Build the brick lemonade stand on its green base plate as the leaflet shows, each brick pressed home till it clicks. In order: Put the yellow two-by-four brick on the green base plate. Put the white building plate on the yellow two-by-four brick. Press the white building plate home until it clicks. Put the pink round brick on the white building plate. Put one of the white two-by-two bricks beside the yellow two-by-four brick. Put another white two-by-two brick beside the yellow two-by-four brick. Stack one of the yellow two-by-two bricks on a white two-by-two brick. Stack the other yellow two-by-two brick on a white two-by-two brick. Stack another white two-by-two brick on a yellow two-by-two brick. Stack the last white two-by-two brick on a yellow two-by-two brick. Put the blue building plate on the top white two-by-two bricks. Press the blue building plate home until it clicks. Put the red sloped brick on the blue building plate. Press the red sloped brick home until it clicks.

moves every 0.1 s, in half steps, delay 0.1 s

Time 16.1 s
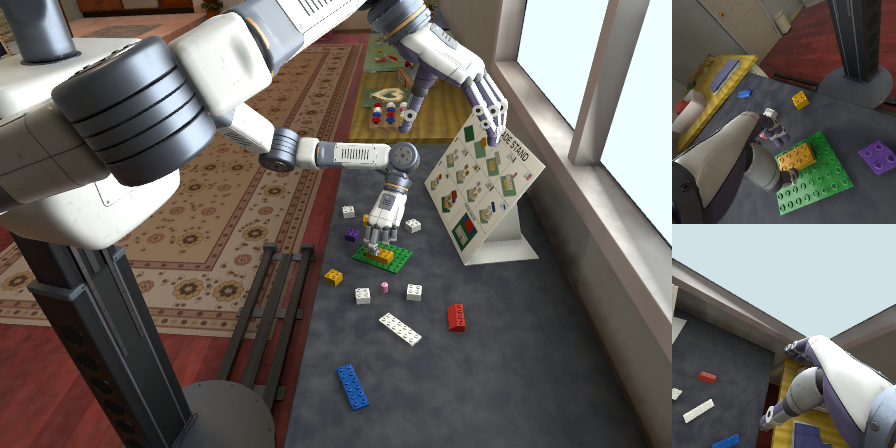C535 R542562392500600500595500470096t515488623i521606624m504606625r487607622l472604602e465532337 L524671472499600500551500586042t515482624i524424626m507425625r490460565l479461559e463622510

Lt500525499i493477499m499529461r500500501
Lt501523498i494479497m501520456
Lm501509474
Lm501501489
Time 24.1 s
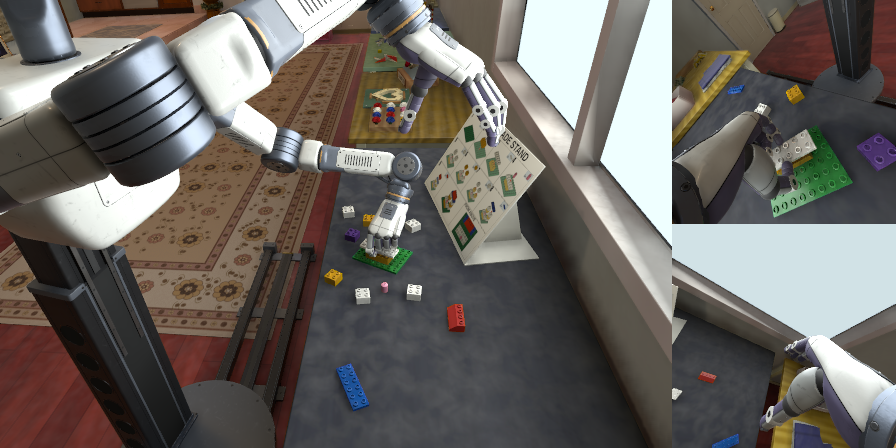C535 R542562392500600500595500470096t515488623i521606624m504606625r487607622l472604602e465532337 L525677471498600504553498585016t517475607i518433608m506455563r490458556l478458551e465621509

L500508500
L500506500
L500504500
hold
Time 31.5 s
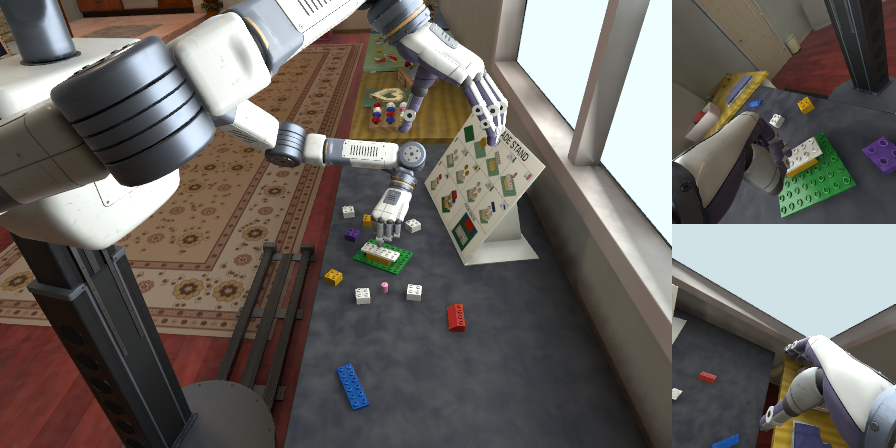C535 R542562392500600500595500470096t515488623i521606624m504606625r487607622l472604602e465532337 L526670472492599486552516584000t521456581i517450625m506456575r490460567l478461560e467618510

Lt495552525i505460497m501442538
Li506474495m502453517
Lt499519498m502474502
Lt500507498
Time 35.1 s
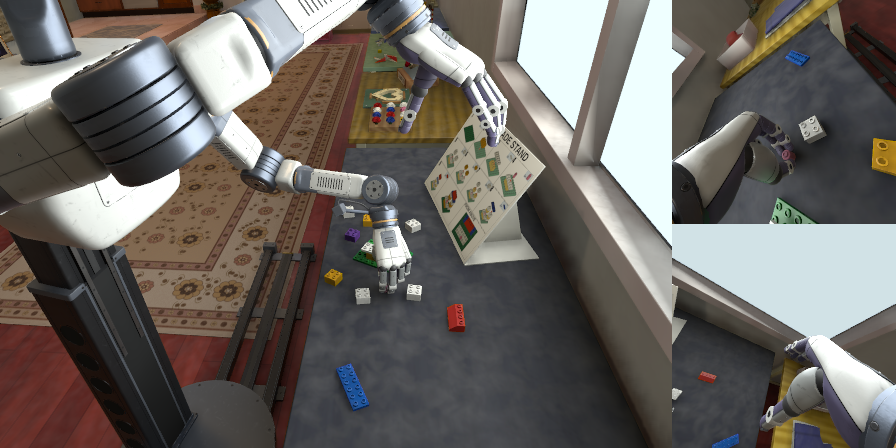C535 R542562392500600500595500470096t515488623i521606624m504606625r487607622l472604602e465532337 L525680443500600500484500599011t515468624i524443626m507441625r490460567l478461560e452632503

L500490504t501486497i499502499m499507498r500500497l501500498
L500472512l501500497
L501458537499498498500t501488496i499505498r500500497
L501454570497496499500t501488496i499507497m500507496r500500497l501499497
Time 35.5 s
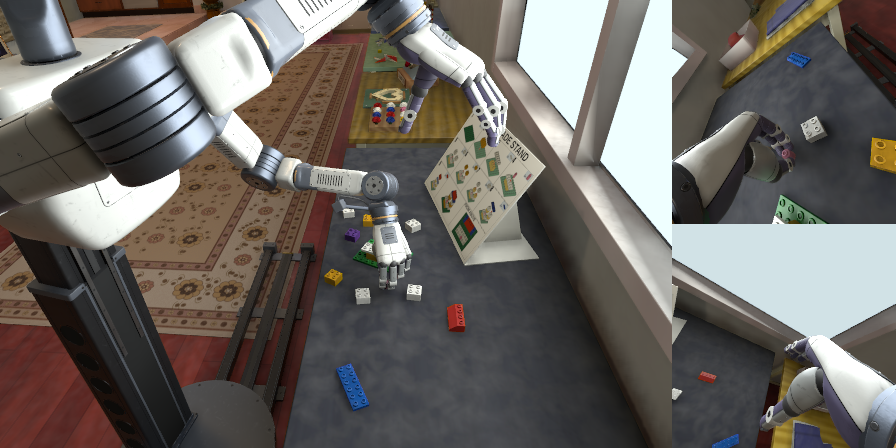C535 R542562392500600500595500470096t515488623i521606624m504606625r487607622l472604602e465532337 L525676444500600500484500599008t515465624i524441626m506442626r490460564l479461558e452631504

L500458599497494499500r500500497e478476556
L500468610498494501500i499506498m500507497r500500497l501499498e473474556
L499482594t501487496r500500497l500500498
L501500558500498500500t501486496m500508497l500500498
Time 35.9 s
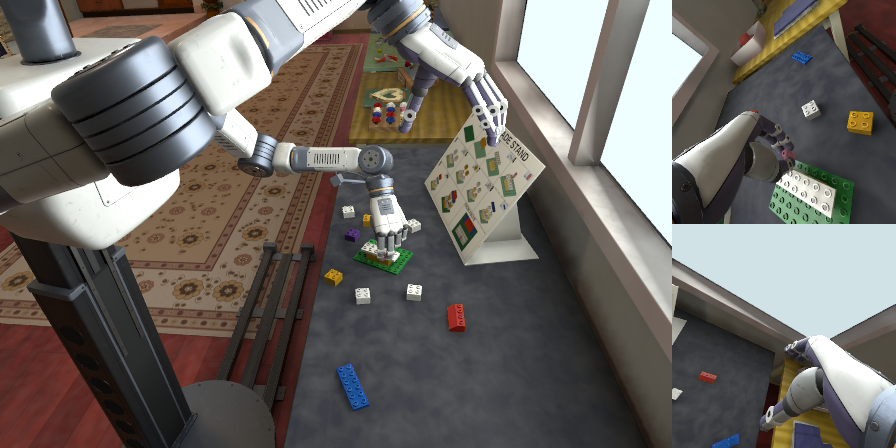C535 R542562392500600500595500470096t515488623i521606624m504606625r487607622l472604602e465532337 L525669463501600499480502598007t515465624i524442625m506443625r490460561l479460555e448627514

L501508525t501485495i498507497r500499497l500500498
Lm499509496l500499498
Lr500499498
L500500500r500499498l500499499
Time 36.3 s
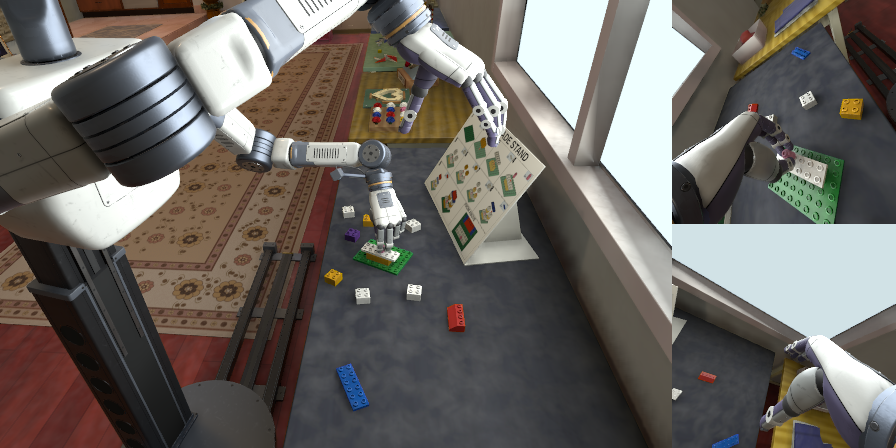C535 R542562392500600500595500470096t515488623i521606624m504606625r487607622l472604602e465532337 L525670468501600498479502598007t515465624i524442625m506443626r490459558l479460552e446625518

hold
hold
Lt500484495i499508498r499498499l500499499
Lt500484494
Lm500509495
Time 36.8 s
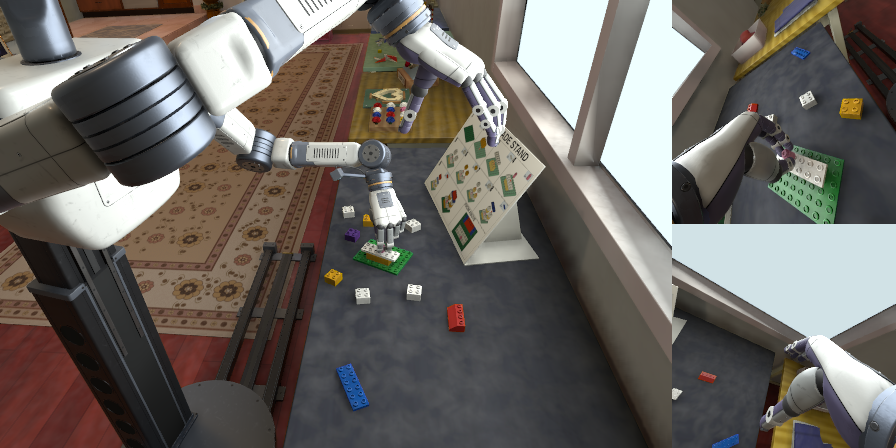C535 R542562392500600500595500470096t515488623i521606624m504606625r487607622l472604602e465532337 L525670468501600499479502598007t515465624i523442625m506443625r490458556l478459551e446625518

Li498508497
hold
hold
L500504500498500501500
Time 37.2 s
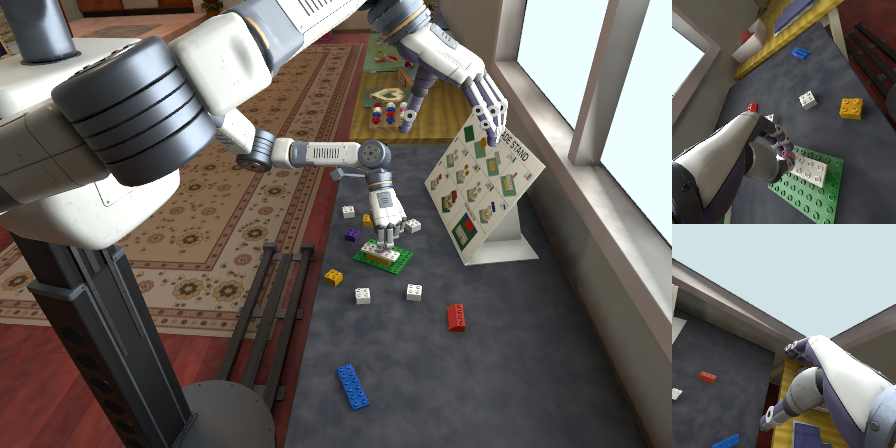C535 R542562392500600500595500470096t515488623i521606624m504606625r487607622l472604602e465532337 L525670468501600499479502598007t515465624i523443625m506443625r490457556l478458551e446625518

L499506503
L501506502498500501500
L501506502
hold
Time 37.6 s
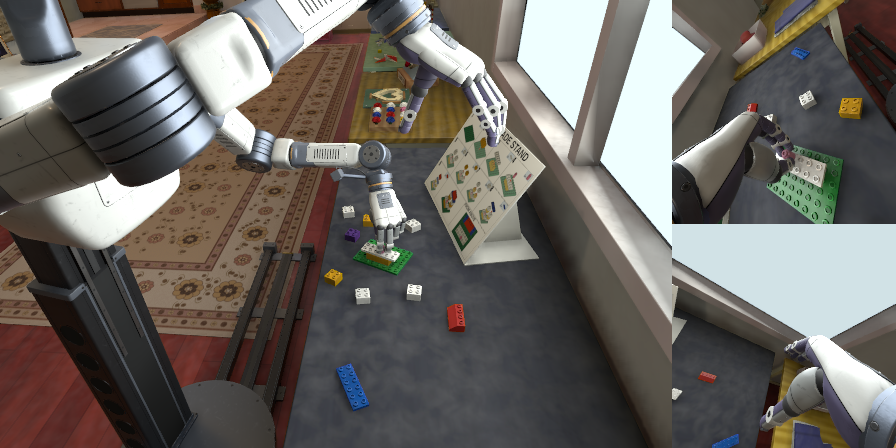C535 R542562392500600500595500470096t515488623i521606624m504606625r487607622l472604602e465532337 L525671468500600498479502598007t515465624i523443625m506443625r490457556l478458551e446625518

L498504501
hold
L500504500
L500508500
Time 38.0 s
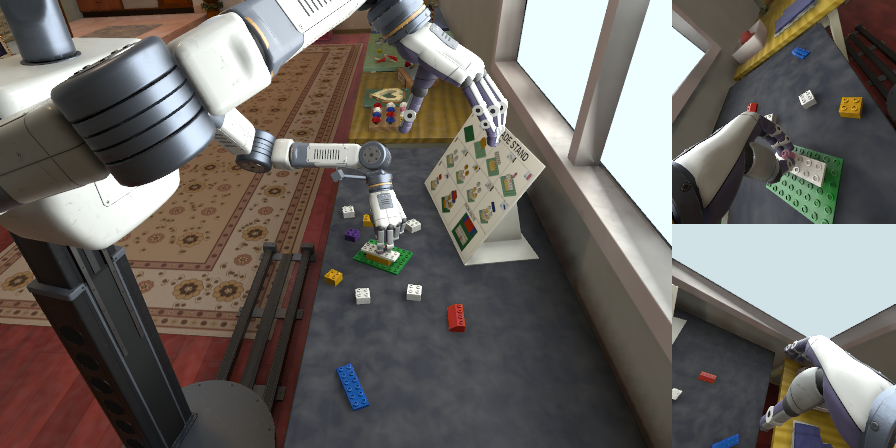C535 R542562392500600500595500470096t515488623i521606624m504606625r487607622l472604602e465532337 L525671469500600497479503598007t515465624i523443625m506443625r490457556l478458551e446625517

L500512500
hold
hold
hold
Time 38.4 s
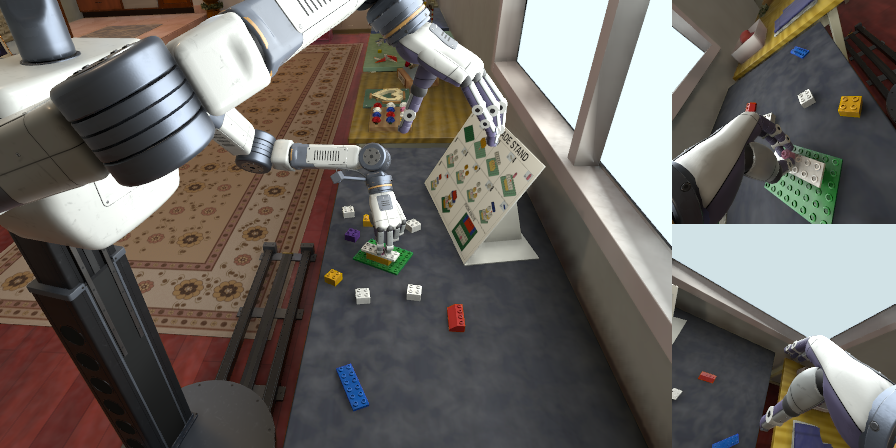C535 R542562392500600500595500470096t515488623i521606624m504606625r487607622l472604602e465532337 L525672468500600497479503598007t515465624i523443625m506443625r490457556l478458551e446625517

L500502500t500492498i499504499m500504498
L500500500t500500501i500501500m500501500
Lt500502500i500498500m500498500
L500498500t500504500i500496500m500496500
L498480497t500510499i500489500m500488500r500501502l500501501
L493460485500502500500t500519499i501479499m500478499r501503503l501503503
L481458450500508500500t500514500i500483500m500483500r500501505l500501504
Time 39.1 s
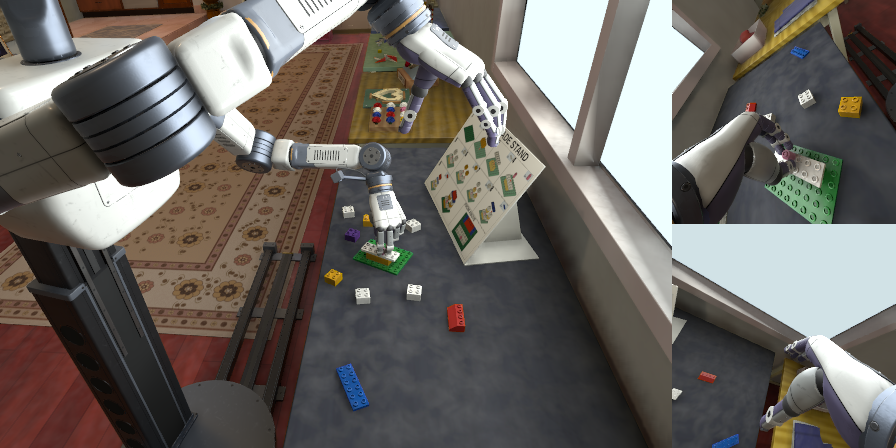C535 R542562392500600500595500470096t515488623i521606624m504606625r487607622l472604602e465532337 L525671468500600498479502598017t515470625i523438625m506438625r490457556l478458551e446625518

L465474413503514501500i500491500m500491500r500501504l501501503
L456504391503518501500r500499505l501501506
L454524387502518499500r500501505
L459532399502516499500r500501504e499532449
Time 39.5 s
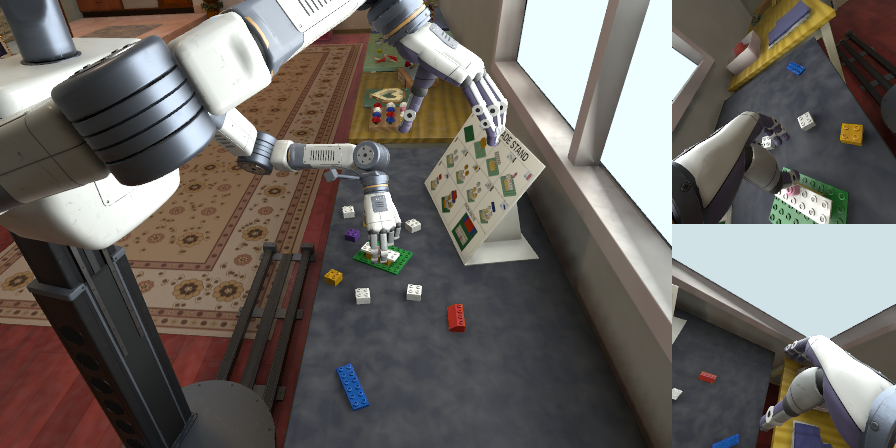C535 R542562392500600500595500470096t515488623i521606624m504606625r487607622l472604602e465532337 L520666455500600499487501599047t515484624i524422625m506422625r490459561l479460556e448626515

L467532419502512499500r500500502
L479528447r500500501
L489522471
L495514489
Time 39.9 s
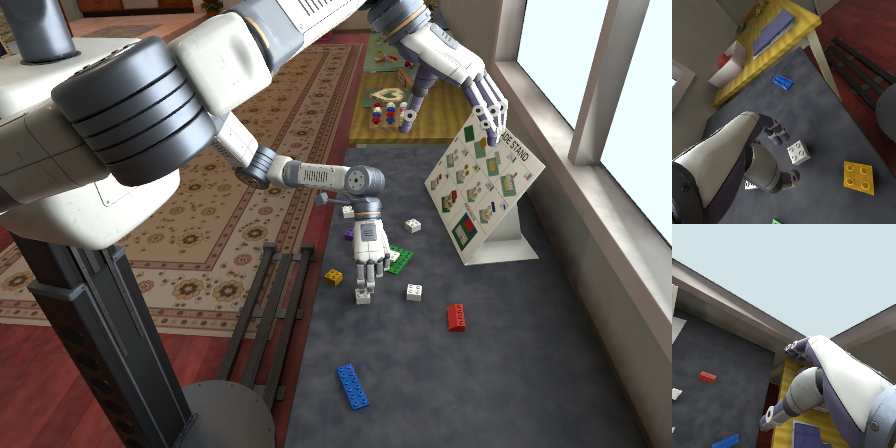C535 R542562392500600500595500470096t515488623i521606624m504606625r487607622l472604602e465532337 L513672438500600500496500600047t515484624i524422625m506422625r490459565l479461559e448632506

hold
hold
hold
hold
L498512501t500495500i500505500m500505500
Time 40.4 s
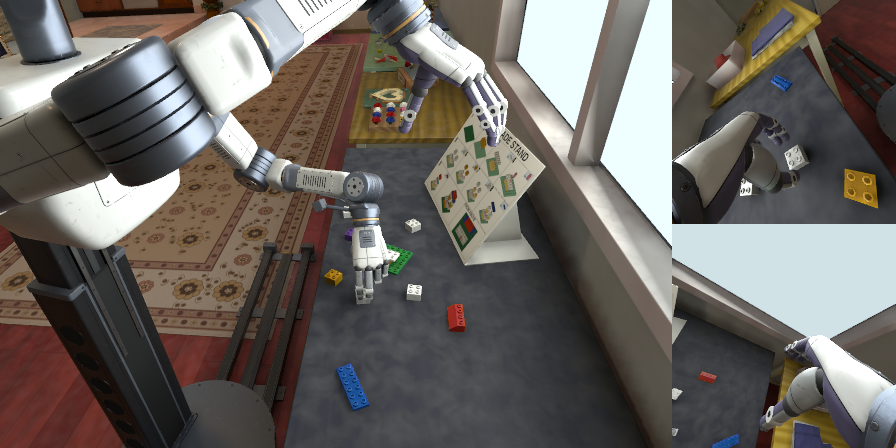C535 R542562392500600500595500470096t515488623i521606624m504606625r487607622l472604602e465532337 L512674437500600500495500600047t515484624i524422625m506422625r490460566l479461559e447632505

L498526501
L497532499t500495500i500505500
L497526499t500495500i500505500m500505500
L498516501t500496500i500505500
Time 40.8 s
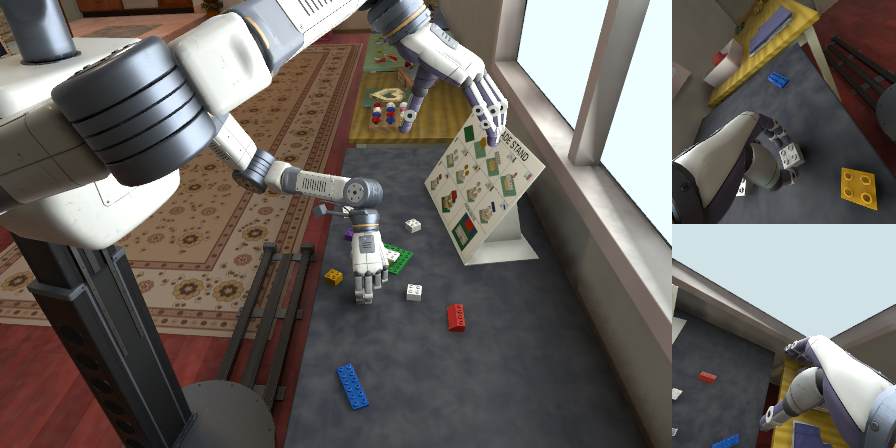C535 R542562392500600500595500470096t515488623i521606624m504606625r487607622l472604602e465532337 L512678437500600500495500600037t515479625i524428625m506427625r490460566l479461559e446633505

Lt500496500i500505500m500505500
Lt500495500i500505500m500505500
Lt500498500i501500500
Lt500494498i500503499m500502499
Lt502481495i499509498m500507497r500500498l500499498
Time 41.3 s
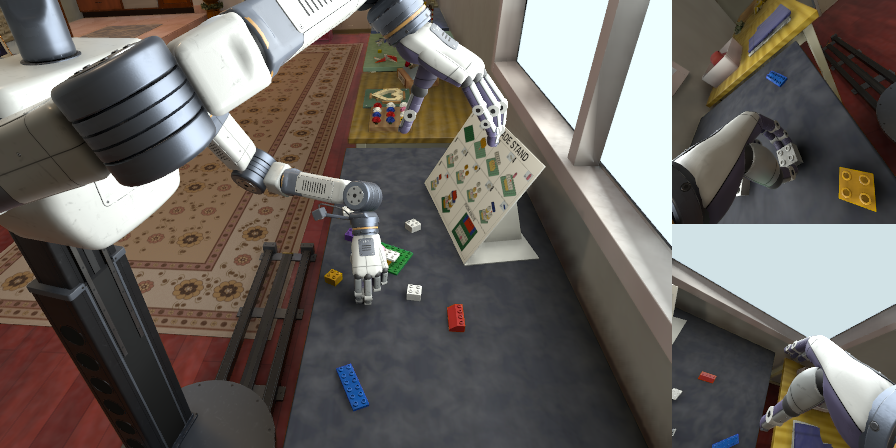C535 R542562392500600500595500470096t515488623i521606624m504606625r487607622l472604602e465532337 L512679437500600500495500600029t515476625i524432626m506432626r490460566l479461559e446633505

L500500500t503469489i498515495m500513494r500500497l501500497
L500488504500498500500t504467488i497517495m500515494
L503468512500496500500t504467487i497518494m499516493r500500497l501500497
L511448538500484500500m499516494r500500497
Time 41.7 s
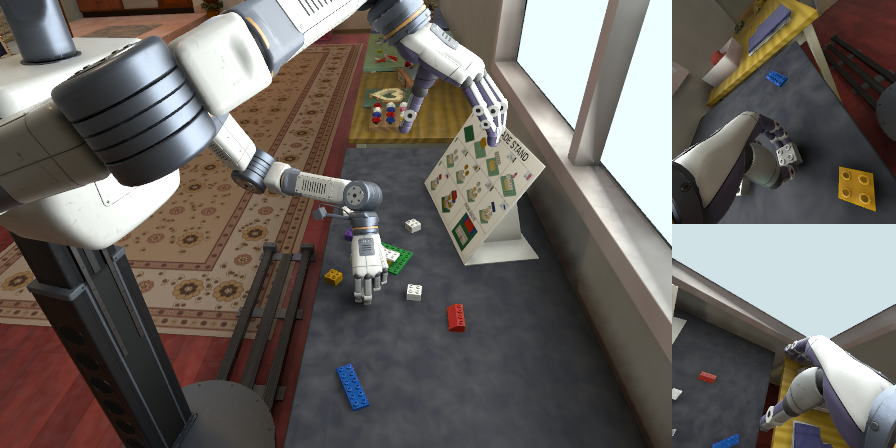C535 R542562392500600500595500470096t515488623i521606624m504606625r487607622l472604602e465532337 L512679437500600500495500600026t515474624i524433625m506432625r490460563l479461557e446633505

L522438574498466501500l500500498
L527442605498450501500r500500497l500500498e460480553
L529456616500440500500
L530464618500436500500r500499497l500499498
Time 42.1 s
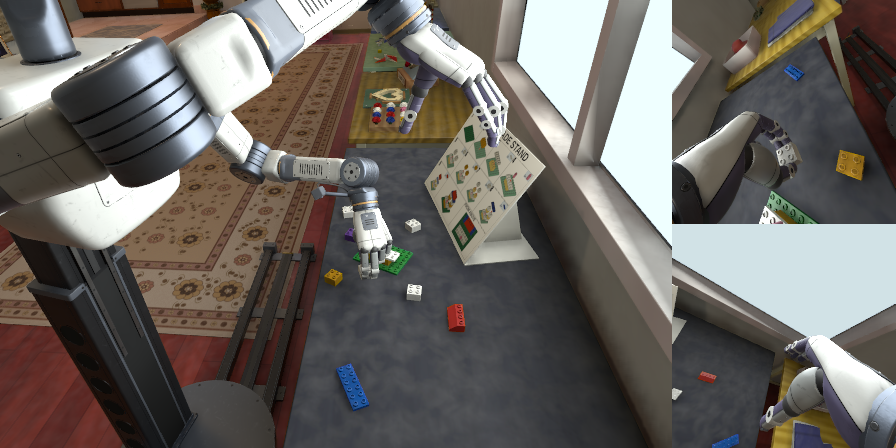C535 R542562392500600500595500470096t515488623i521606624m504606625r487607622l472604602e465532337 L515669446500600500480500598025t515473624i523433625m506433625r490460560l479461555e442630513

L531468615500436500500
L530482613500438500500
L530506613500438500500r499499499l500499499e458504505
L525536595500446500500
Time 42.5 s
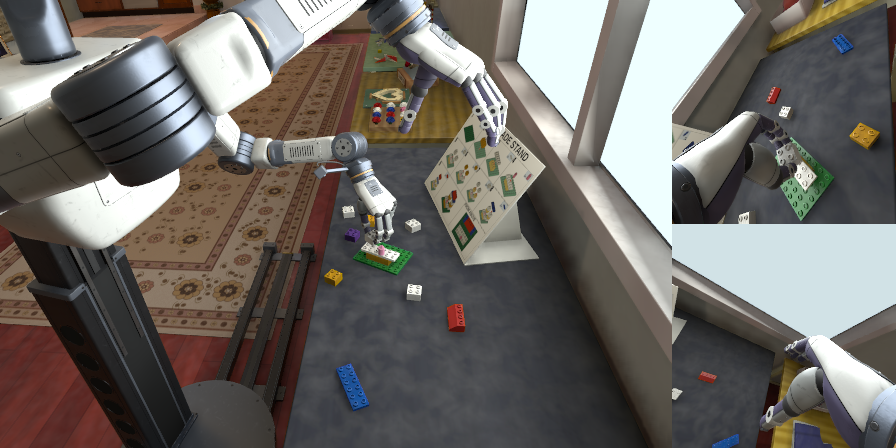C535 R542562392500600500595500470096t515488623i521606624m504606625r487607622l472604602e465532337 L521662469500600499441501581025t515473624i523433625m506433625r490459557l479460552e433627520

L515562559500458500500
L506568525501472502500r500499499l500499499
L501554506503486501500
L500534500502494499500
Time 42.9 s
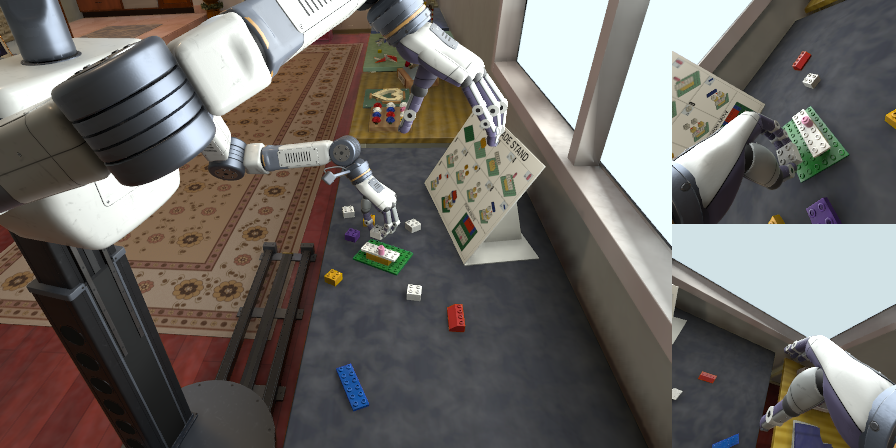C535 R542562392500600500595500470096t515488623i521606624m504606625r487607622l472604602e465532337 L525671485500600498417501555025t515473624i523433625m506433625r490458557l478459551e426630517

hold
hold
hold
hold
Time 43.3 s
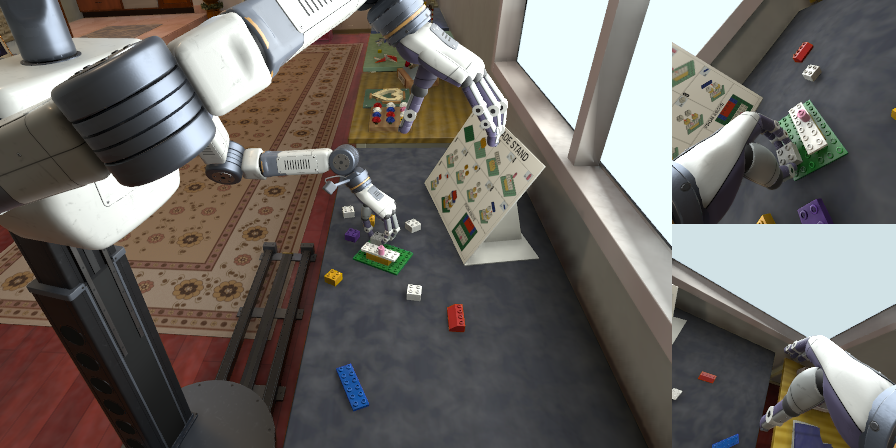C535 R542562392500600500595500470096t515488623i521606624m504606625r487607622l472604602e465532337 L525676486501600499415501553025t515473624i523433625m506433625r490458556l478458551e425631515

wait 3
L499504498500502500500
L499508498
L500510500498502501500
L500508500
hold
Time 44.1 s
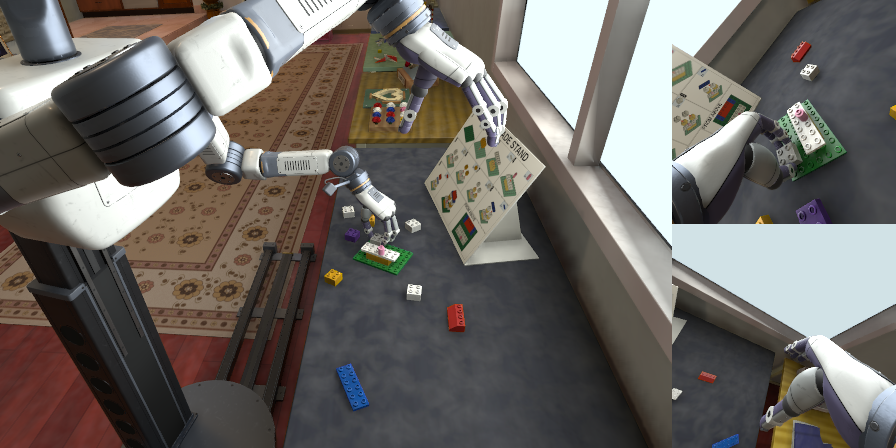C535 R542562392500600500595500470096t515488623i521606624m504606625r487607622l472604602e465532337 L525677485500600499416501554025t515473624i523433625m506433625r490458556l478458551e425631515

hold
hold
L499504498
L500508500
L500512500
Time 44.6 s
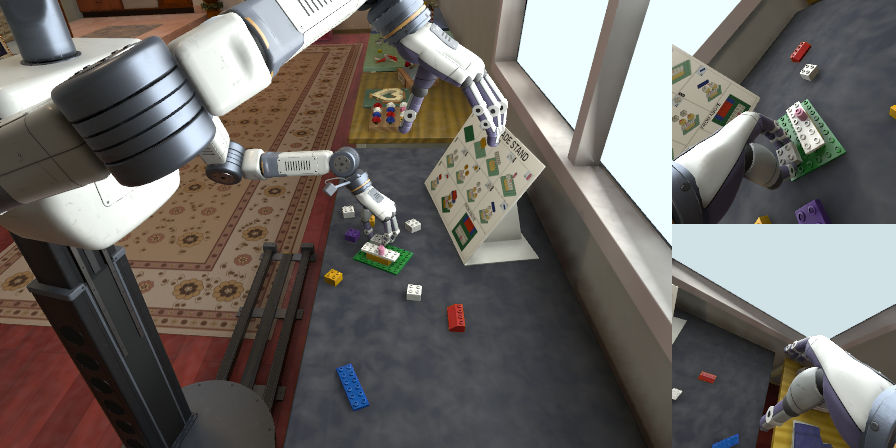C535 R542562392500600500595500470096t515488623i521606624m504606625r487607622l472604602e465532337 L525677485500600498416501554025t515473624i523433625m506433625r490458556l478458551e425631515

L498516501500500500500
L498520501
L500518500
hold
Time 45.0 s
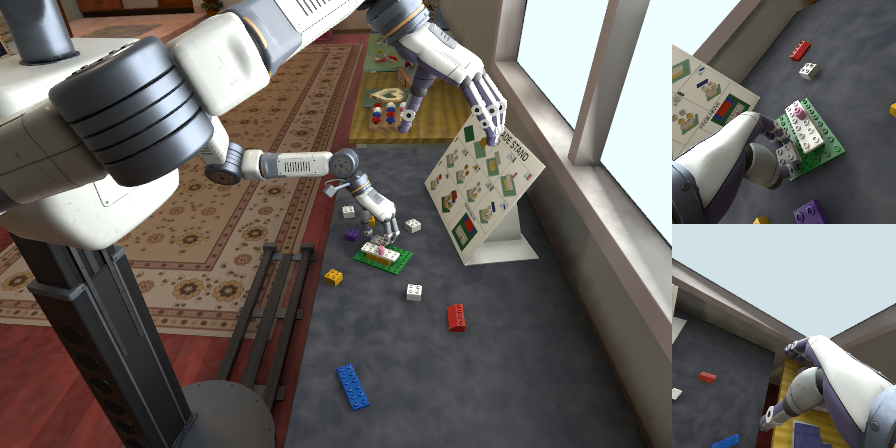C535 R542562392500600500595500470096t515488623i521606624m504606625r487607622l472604602e465532337 L525678485501600498416502554025t515473624i523433625m506433625r490458556l478458551e425631515

hold
hold
L500508500t502475492i499513496m499512496r500499500
L498502501t501491498i500504499m500504499r500499500
L500500500t500501500i500499500m500499500r500501500
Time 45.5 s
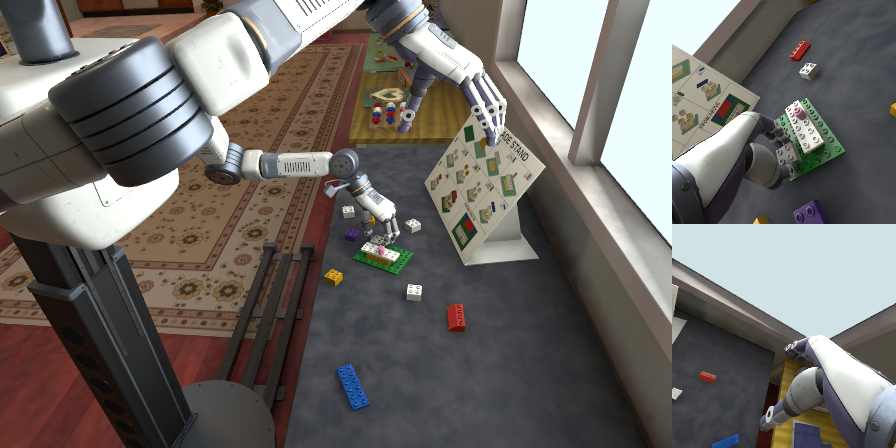C535 R542562392500600500595500470096t515488623i521606624m504606625r487607622l472604602e465532337 L525678485501600498416502554025t515473624i523433625m506433625r490457556l478458551e425631515

L500498500t500503500i499497500m500497500r500501500
L506484506500502500500t500505500i499495500m500495500
L518470515500506500500t500511500i500489500m500489500r500501504l500502504
L547466534502522499500t500509500i500492500m500492500l500501503
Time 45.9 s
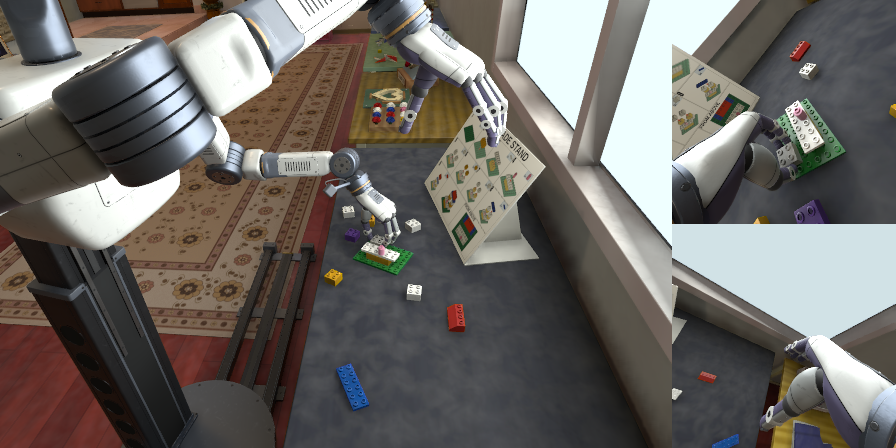C535 R542562392500600500595500470096t515488623i521606624m504606625r487607622l472604602e465532337 L525678485500600498416501554031t515476624i523430625m506430625r490458556l478458551e425631515

L573474554502538499500t500505500i501496500m500496500r500501507l501502506e593462530
L587482566503550501500r500501505e616456520
L586490564500552500500t500499500r500501504l500500503
L575496557500544500500r500500502l500500502
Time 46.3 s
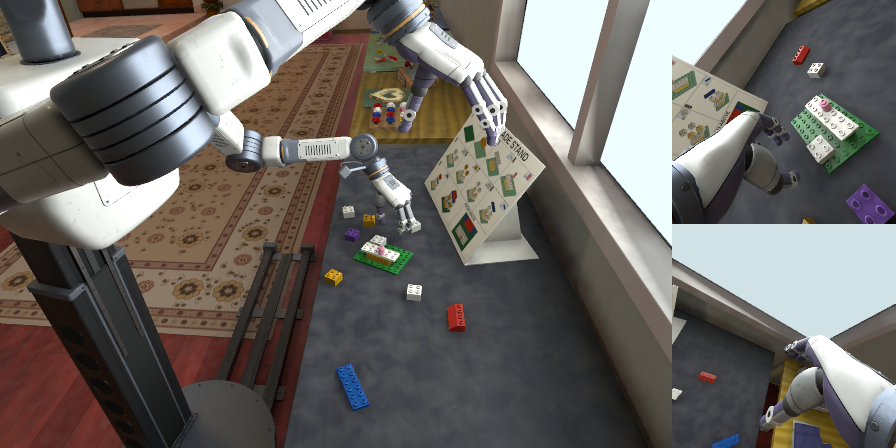C535 R542562392500600500595500470096t515488623i521606624m504606625r487607622l472604602e465532337 L537672495500600499430500571048t515485624i524422625m506422625r490460563l479461556e441625520

L563502548502534499500r500500502l500500502
L542508533502520499500
L523512519
L510510508
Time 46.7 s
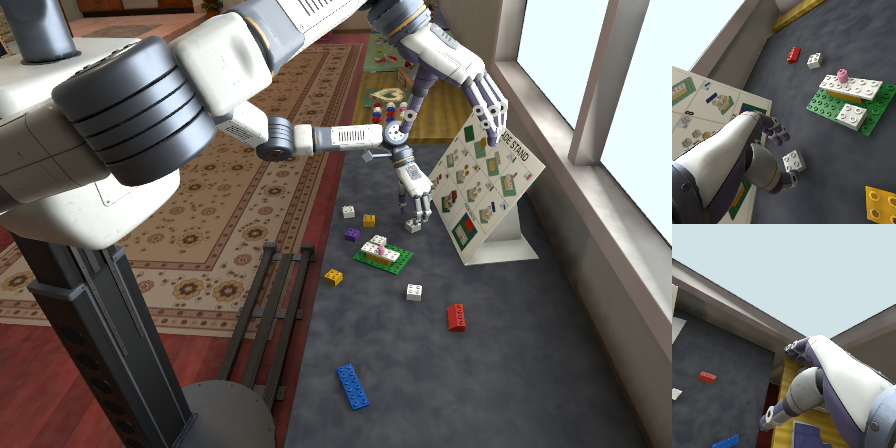C535 R542562392500600500595500470096t515488623i521606624m504606625r487607622l472604602e465532337 L549672504500600500449500586047t515484624i524422625m506422625r490460566l478461559e460617518

hold
L500502500
hold
hold
hold
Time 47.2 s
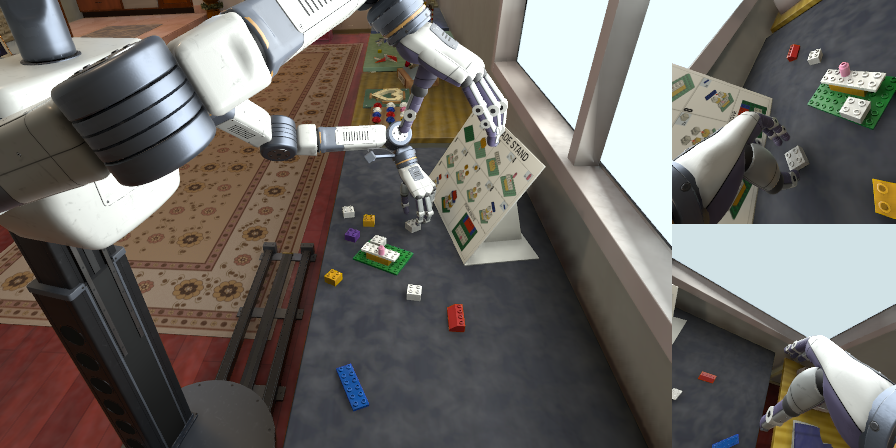C535 R542562392500600500595500470096t515488623i521606624m504606625r487607622l472604602e465532337 L551673505500600500450500586047t515484624i524422625m506422625r490460566l478461559e462617518

L500514500t500495500i500505500m500505500
L498528501
L498534501i500505500
L498526501t500496500i500505500m500505500
L500516500t500496500i500505500
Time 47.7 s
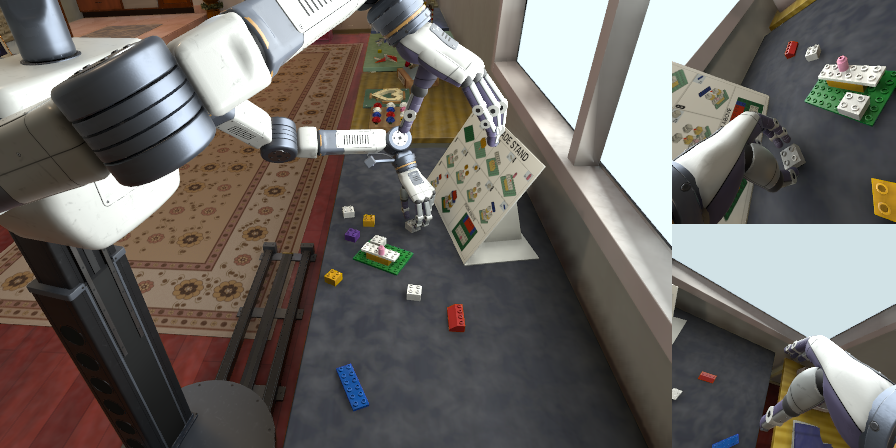C535 R542562392500600500595500470096t515488623i521606624m504606625r487607622l472604602e465532337 L550677505500600500450500586038t515480624i524427625m506427625r490460566l478461559e462618516

Li500505500m500505500
Lt500496500i500505500m500505500
Lt500496500i499500500
Lt500499500i500501500m501500500
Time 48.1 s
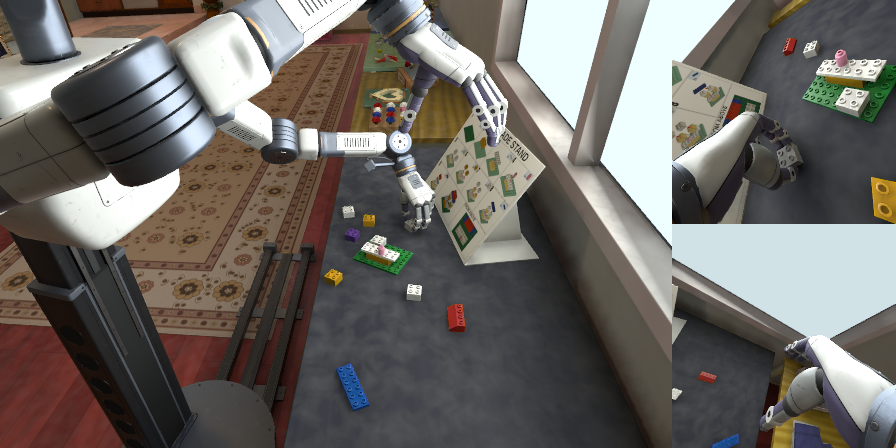C535 R542562392500600500595500470096t515488623i521606624m504606625r487607622l472604602e465532337 L550680505500600500450500586029t515477625i524433626m506432625r490460566l478461559e463618515

Lt501487497i499506498m500505498r500500499l501500499
Lt502474492i498513496m499511495r500500497l501500497
L497492495t503467487i498517494m499516493
L494476487500498500500r500500497
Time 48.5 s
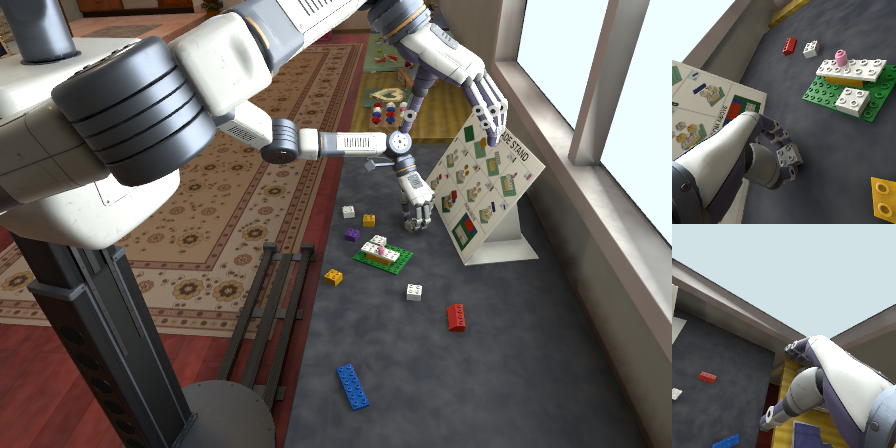C535 R542562392500600500595500470096t515488623i521606624m504606625r487607622l472604602e465532337 L550680505500600500450500586026t515474624i523433625m506433625r490460564l479461557e463618515

L486468466500486500500t504468488i498518495m500516494r500500497l500500498
L475470436500468500500l500500498
L461482414498454501500r500500497l500499498
L459488406497448499500
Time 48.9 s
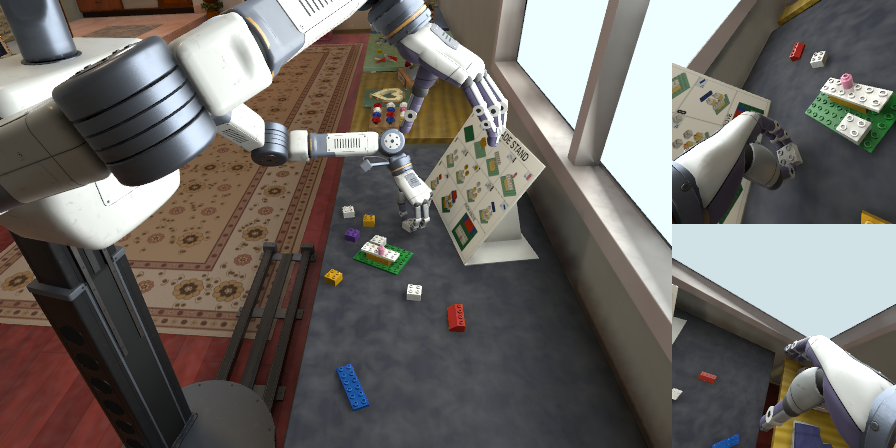C535 R542562392500600500595500470096t515488623i521606624m504606625r487607622l472604602e465532337 L547674497500600500438500579025t515474624i524434626m507433625r490460561l479460555e456621518

L462496411497450499500r500499497l500499498
L468502421497460499500
L476510442498472501500
L487516463r499499498l500499498
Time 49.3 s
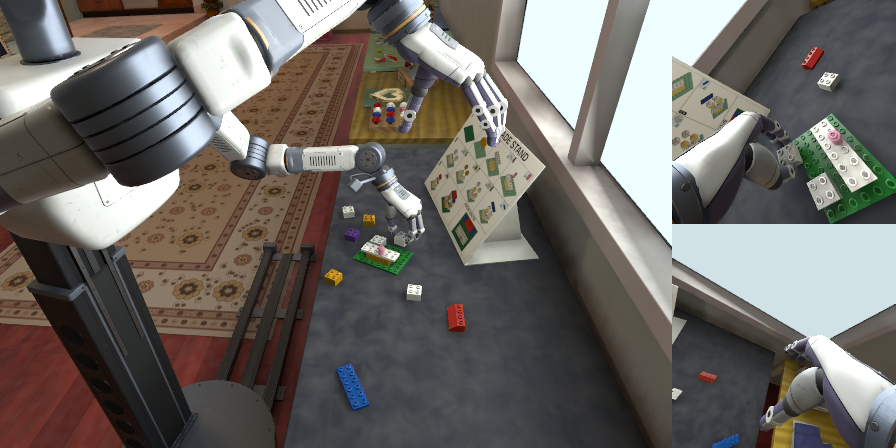C535 R542562392500600500595500470096t515488623i521606624m504606625r487607622l472604602e465532337 L540674480501600499418501557025t515474624i524434626m507433625r490459558l478459553e442628515

L494514483
hold
L499502498r500498499
hold
